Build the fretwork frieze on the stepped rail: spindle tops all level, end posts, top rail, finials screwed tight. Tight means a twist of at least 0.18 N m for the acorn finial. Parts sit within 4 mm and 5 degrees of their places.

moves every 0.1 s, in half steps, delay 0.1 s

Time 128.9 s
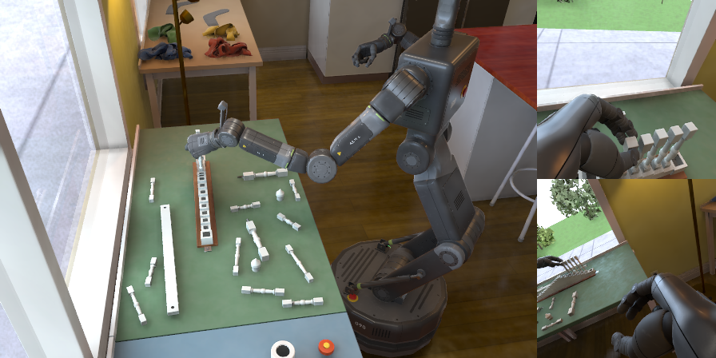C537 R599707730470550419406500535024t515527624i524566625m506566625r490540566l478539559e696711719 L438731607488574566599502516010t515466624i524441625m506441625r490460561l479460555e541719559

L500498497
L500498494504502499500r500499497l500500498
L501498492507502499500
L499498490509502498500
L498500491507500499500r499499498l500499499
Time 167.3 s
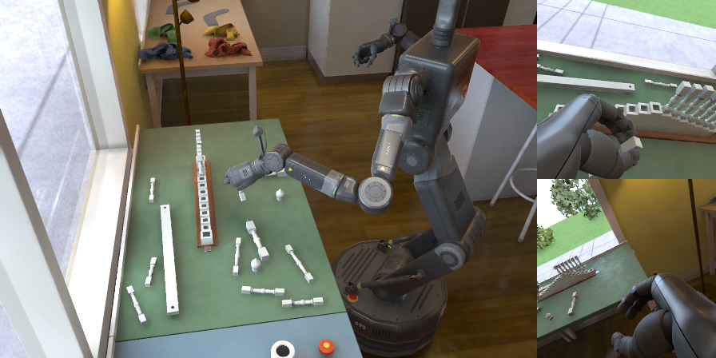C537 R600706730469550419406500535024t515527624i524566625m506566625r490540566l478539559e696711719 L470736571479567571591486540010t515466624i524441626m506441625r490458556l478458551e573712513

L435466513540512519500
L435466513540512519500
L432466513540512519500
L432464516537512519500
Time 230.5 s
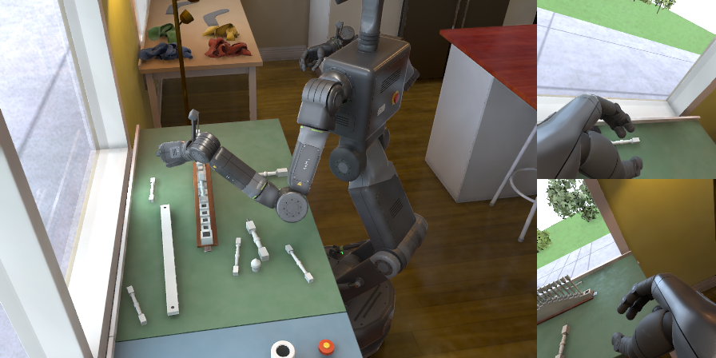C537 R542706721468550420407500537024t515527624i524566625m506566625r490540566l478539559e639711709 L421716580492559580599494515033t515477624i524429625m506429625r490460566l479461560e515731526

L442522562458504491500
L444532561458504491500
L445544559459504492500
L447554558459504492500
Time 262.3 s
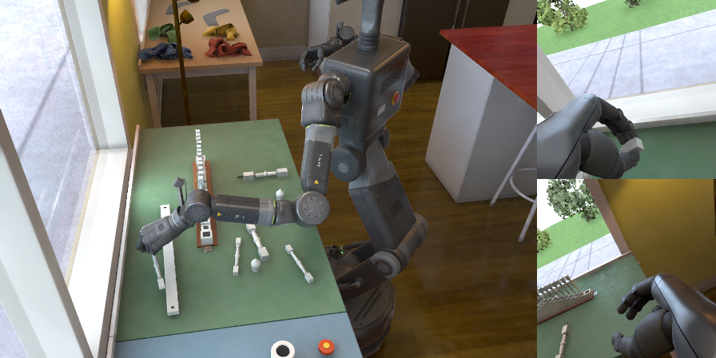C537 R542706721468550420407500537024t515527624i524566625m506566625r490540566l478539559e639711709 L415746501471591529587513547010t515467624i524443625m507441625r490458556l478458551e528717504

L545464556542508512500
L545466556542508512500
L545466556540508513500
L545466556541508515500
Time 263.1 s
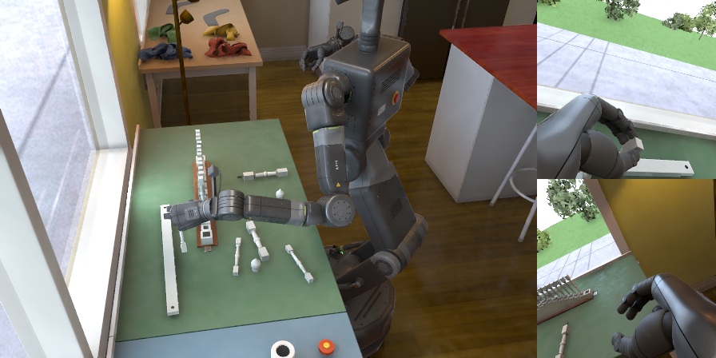C537 R542706721468550420407500537024t515527624i524566625m506566625r490540566l478539559e639711709 L432732524462558572590505543010t515467624i524443625m507441625r490457556l478458551e547725513

L544466562541508515500
L546464563540508513500
L547468565540508513500
L538486567539508512500
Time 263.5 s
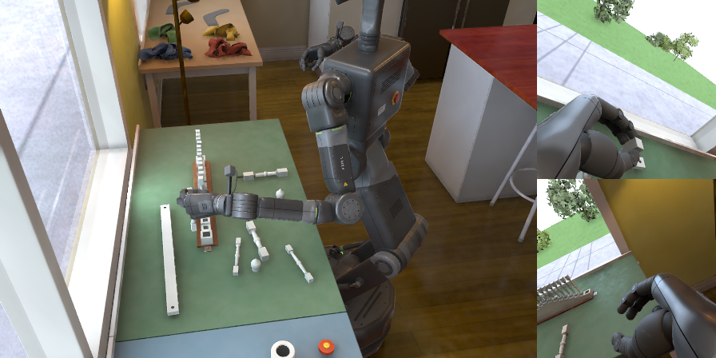C537 R542706721468550420407500537024t515527624i524566625m506566625r490540566l478539559e639711709 L441725535462533586592502540010t515467624i524443625m507441625r490457556l478458551e555730522

L528506568535508510500
L512522555525506508500
L503528537515504506500
L497520518
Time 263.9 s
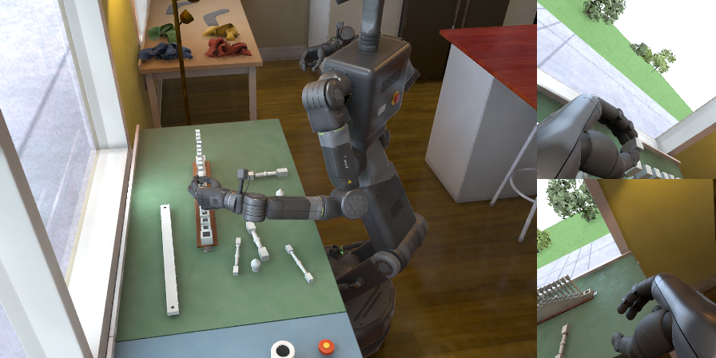C537 R542706721468550420407500537024t515527624i524566625m506566625r490540566l478539559e639711709 L447723548464510593593500536010t515467624i524443625m507441625r490457556l478458551e560735535

L495510507
hold
hold
hold
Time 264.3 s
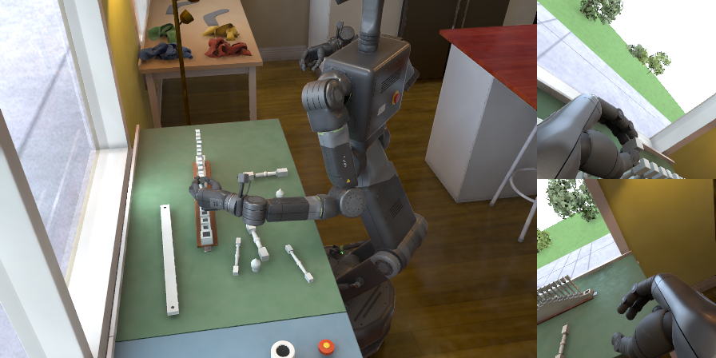C537 R542706721468550420407500537024t515527624i524566625m506566625r490540566l478539559e639711709 L447726550465507593594500535010t515467624i524443625m507441625r490457556l478458551e559737538

hold
hold
L496502498
hold
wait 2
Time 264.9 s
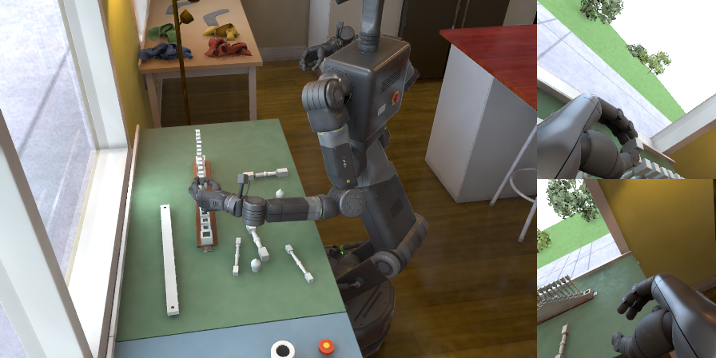C537 R542706721468550420407500537024t515527624i524566625m506566625r490540566l478539559e639711709 L447726550465507593594500535010t515467624i524443625m507441625r490457556l478458551e559737538

L496502501500504497500
L494506502500506494500
L493510504502510493500
L493514504502512493500
L494514502
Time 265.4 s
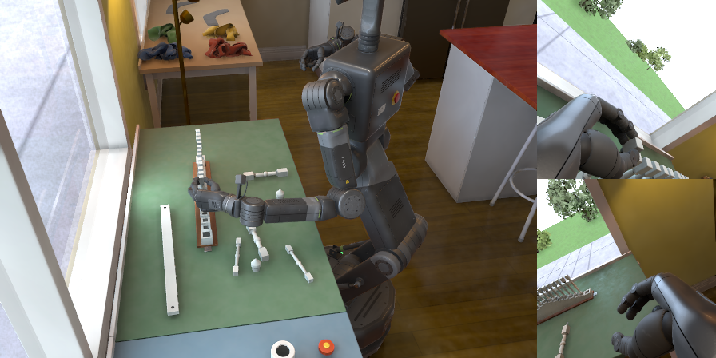C537 R542706721468550420407500537024t515527624i524566625m506566625r490540566l478539559e639711709 L446727550468508594595498532010t515467624i524443625m507441625r490457556l478458551e558736536

L496514501500504497500
L498512501
L498510501
hold
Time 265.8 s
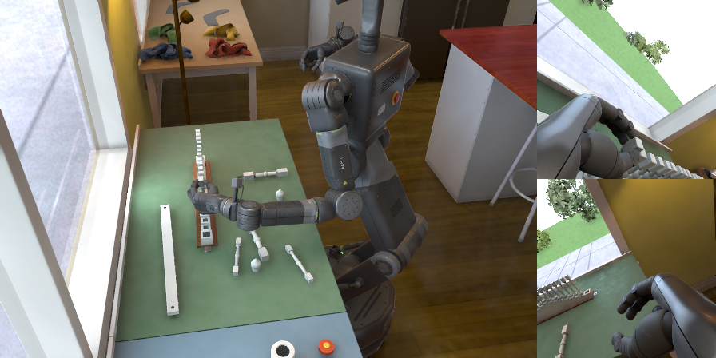C537 R542706721468550420407500537024t515527624i524566625m506566625r490540566l478539559e639711709 L446730550472508596596496528010t515467624i524443625m507441625r490457556l478458551e556736535

hold
hold
L497498500
L499488498
L499482496500500497500
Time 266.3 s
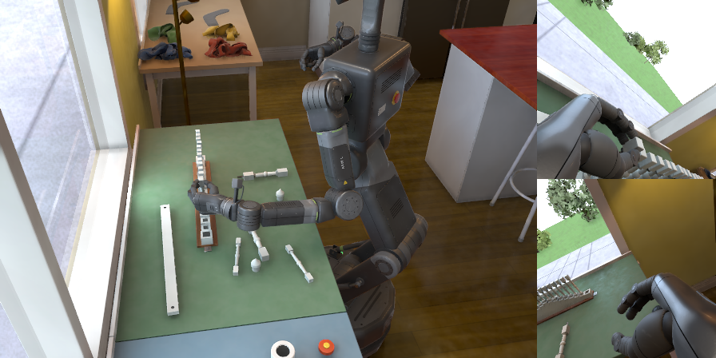C537 R542706721468550419407500537024t515527624i524566625m506566625r490540566l478539559e639711709 L446730551472508596596496528010t515467624i524443625m507441625r490457556l478458551e556736535

L499478493
L499484496
L499492498
hold
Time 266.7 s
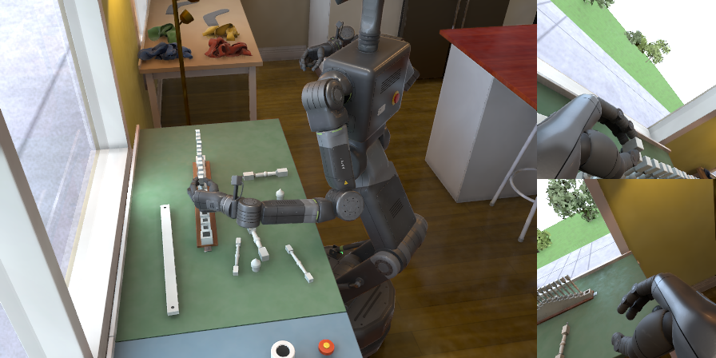C537 R542706721468550420407500537024t515527624i524566625m506566625r490540566l478539559e639711709 L446727550472508596596495528010t515467624i524443625m507441625r490457556l478458551e556735533

hold
L495506504500502500500
L495512507
L495516507
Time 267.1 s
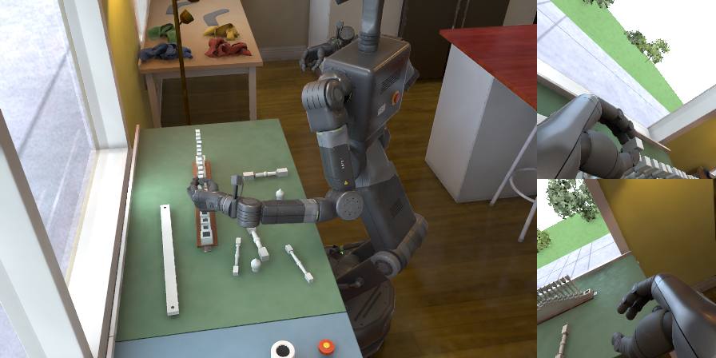C537 R542706721468550420407500537024t515527624i524566625m506566625r490540566l478539559e639711709 L446727550473508596596495528010t515467624i524443625m507441625r490457556l478458551e556735533

L498518504
L498516501
L498512501
hold
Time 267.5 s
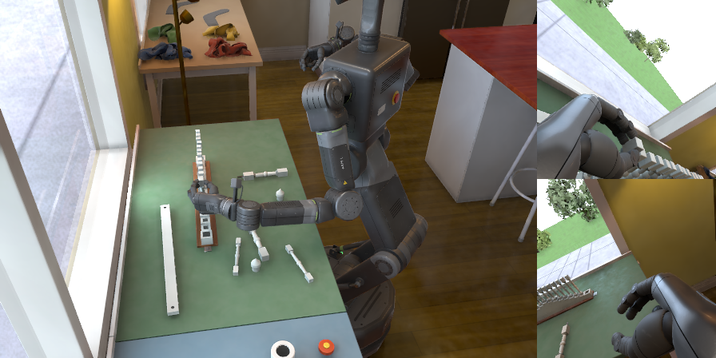C537 R542706721468550420407500537024t515527624i524566625m506566625r490540566l478539559e639711709 L446730551473508596596495527010t515467624i524443625m507441625r490457556l478458551e556736534

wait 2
L497506500
L497510500
L497514500500500500500
L498514501t502484495i498508498m499508497
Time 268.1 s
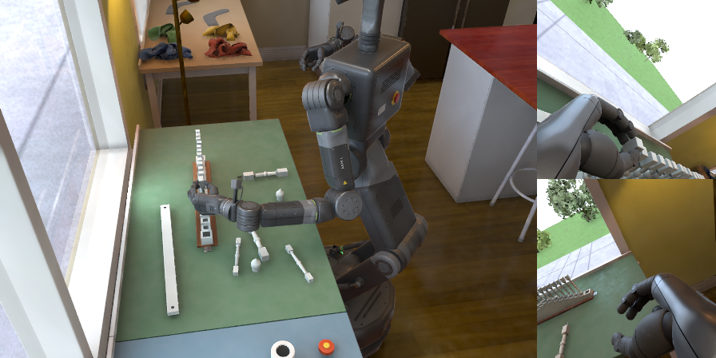C537 R542706721468550420407500537024t515527624i524566625m506566625r490540566l478539559e639711709 L446731551473508596596495527010t515467624i524442625m507441625r490457556l478458551e556736535

L498510501t500494498i499503499m499503499
L498504501t499501500i500500499m500499500
L497502500t498501500i500499500
L497500500t498502500i500498500m500498500
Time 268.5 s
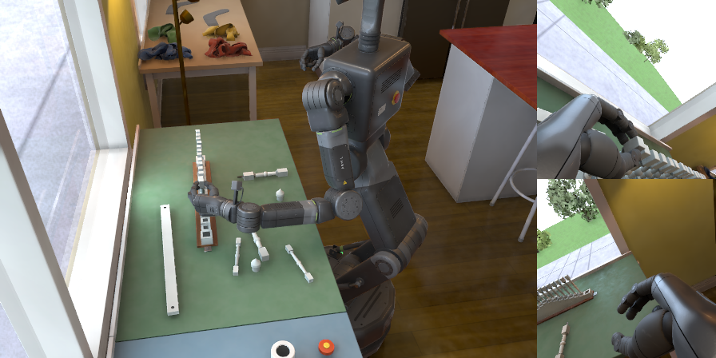C537 R542707721468550419407500537024t515527624i524566625m506566625r490540566l478539559e639711709 L446732551473507596596495527012t517468624i524441625m507440626r490457556l478458551e556736535

L497492500t499502500i500498500m500498500
L497480500t500504500i500495500m500495500r500501501l500501501
L498466501t500503500i500495500r500501502
L498456501t500496500i500504500m499504500r500503510l501502509
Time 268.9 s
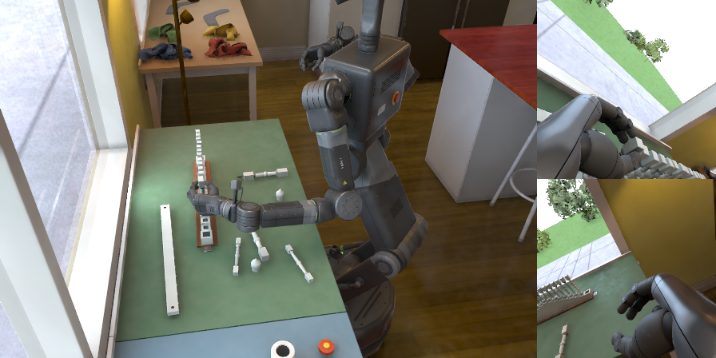C537 R542706721468550420407500537024t515527624i524566625m506566625r490540566l478539559e639711709 L446731551473508596596495527019t515471624i524438625m507437625r490457556l478459551e556736535

L500458500t500493500i500505500
L500468500i500506500m500506500
L503482503t500495500i500506500m500506500
L505488509t500495500i500506500m500505500
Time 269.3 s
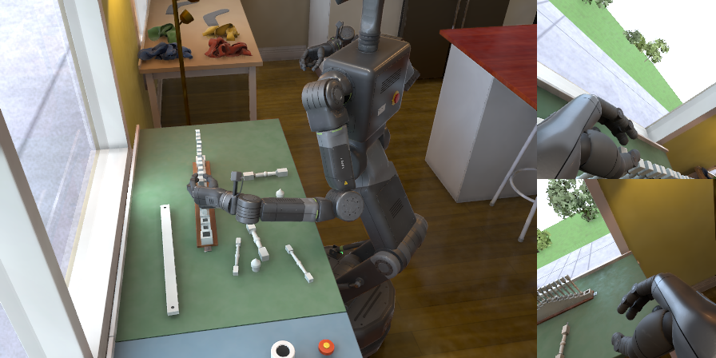C537 R542706721468550420407500537024t515527624i524566625m506566625r490540566l478539559e639711709 L446723551473508596596495527011t515467625i524441626m506441626r490460566l479461559e556735532

L508496509t500495500i500506500m500506500
L508502509t500495500i499505500m500505500
L504508505t500495500
L500512503t500497499i499503499m500502499
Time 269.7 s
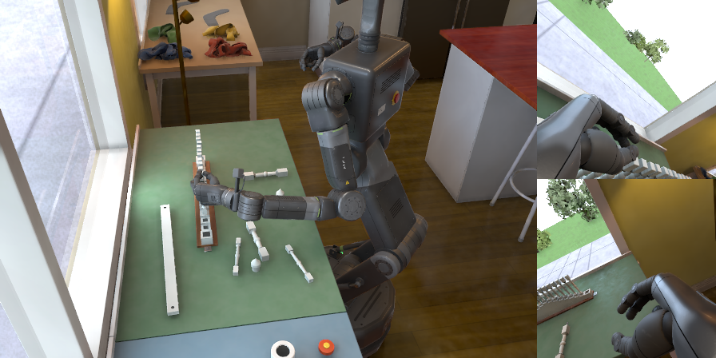C537 R542706721468550420407500537024t515527624i524566625m506566625r490540566l478539559e639711709 L448722552473508596596495527000t515461625i524448626m506448626r490460566l479461560e558735532

L498516501t500492497i499504498m500504498r500500499l500500499
L500518500t500491497i499504498m499504498r500500497l501500497
L502524499t500496499i500502499m500502499
L502530499r500500497l501500497
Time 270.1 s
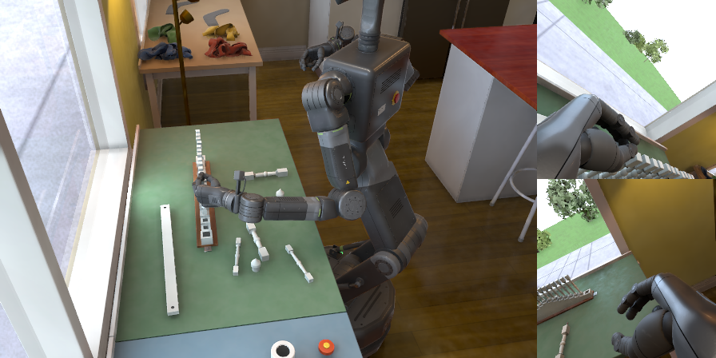C537 R542706721468550420407500537024t515527624i524566625m506566625r490540566l478539559e639711709 L448725552473507596596495527000t515458624i524450625m506450625r490460565l479461558e558735534

L502536499m500502499r500500497l500500498
L499534498499500498500r500499498l500499498
L497526497
hold
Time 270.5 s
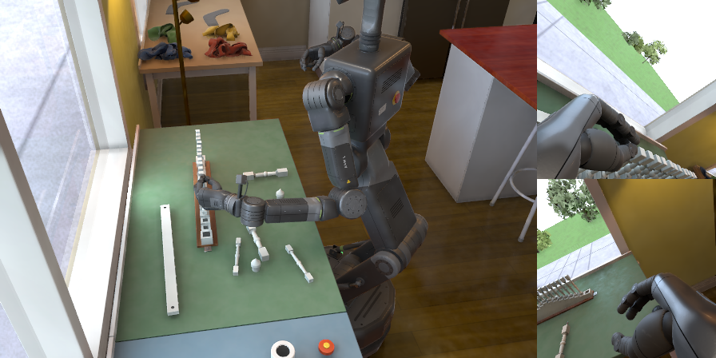C537 R543707721468550419407500537024t515527624i524566625m506566625r490540566l478539559e639711709 L449727553473506596596496527000t515459624i524450625m507449626r490460561l479460555e559736536

hold
L495524497
L495520497
L495502497t500502499i500497500m499499499r500500501l500500501
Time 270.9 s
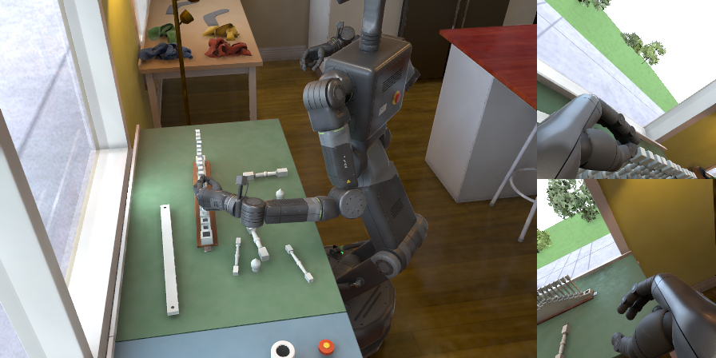C537 R543707721468550419407500537024t515527624i524566625m506566625r490540566l478539559e639711709 L449727552473506596596497527000t515458624i524450625m508448626r490459561l479460555e558736536

L496482495t500511500i501488501m500491499r500500502l500501503
L498472488t500516500i500483500m499484500r500501505l500501504
L502466477t500514501i500485500m499484500l500501503
L509464461496500498500m499491500
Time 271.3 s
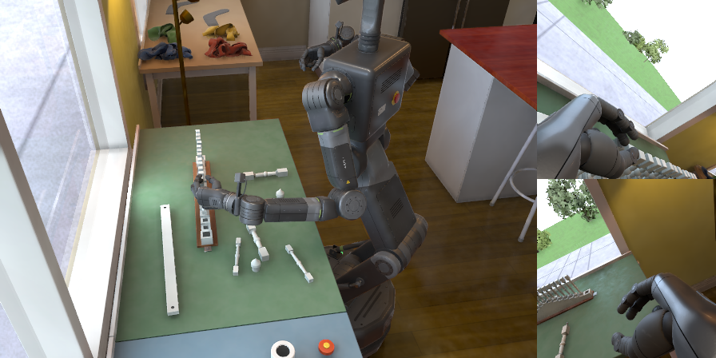C537 R542706721468550420407500537024t515527624i524566625m506566625r490540566l478539559e639711709 L449725551473508596596495527013t515468624i525439626m508439625r490460563l479461558e558735533

L513466450489502499500i499497500l500500501
L517484455477504498500
L520508470466506497500t500501500
L521524482461508497500t500502500i500499500m500499500
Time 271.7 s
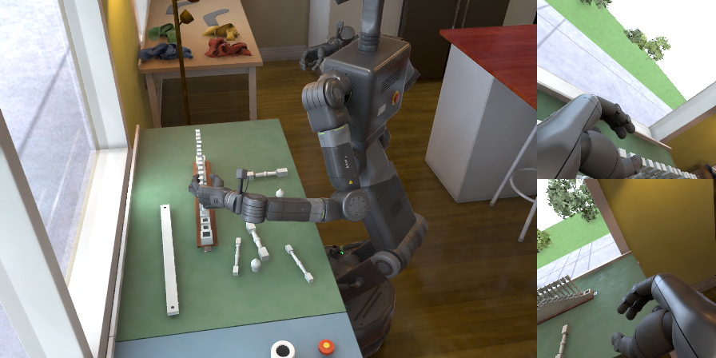C537 R542706721468550420407500537024t515527624i524566625m506566625r490540566l478539559e639711709 L451720543474514595596496527030t515475625i524431625m507430625r490460566l478461559e559731526

L521528488458508496500
L522528489458508496500
L521526490459506495500
L521526490458506496500
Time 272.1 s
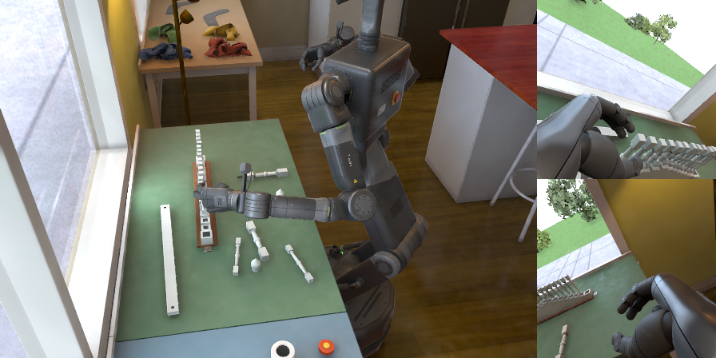C537 R542706721468550420407500537024t515527624i524566625m506566625r490540566l478539559e639711709 L456725540479539590597501523032t515477625i524430625m507429625r490460566l478461560e563726520

L521528490456508495500
L519528492456508495500
L519528492459508495500
L519528492459506495500
